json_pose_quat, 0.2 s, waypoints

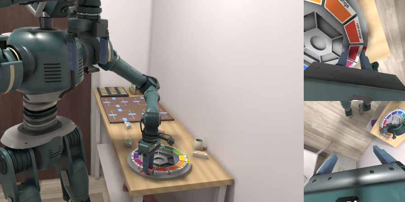R 336 -105 503, 0 0 -100, 0 100 0, 110. L 366 208 33, 0 -1 -100, 9 -100 1, 33. Base. Camera 940 -722 683, -50 81 -32, 83 55 7
{"right": {"position": [0.336, -0.105, 0.503], "rotation": [0.000, 0.000, 1.000, 0.000], "gripper": 0.110}, "left": {"position": [0.366, 0.208, 0.033], "rotation": [0.005, 0.999, 0.048, -0.002], "gripper": 0.033}, "base": [0.000, 0.000, 0.000]}

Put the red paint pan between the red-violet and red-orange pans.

{"right": {"position": [0.337, -0.105, 0.503]}, "left": {"gripper": 0.048}}
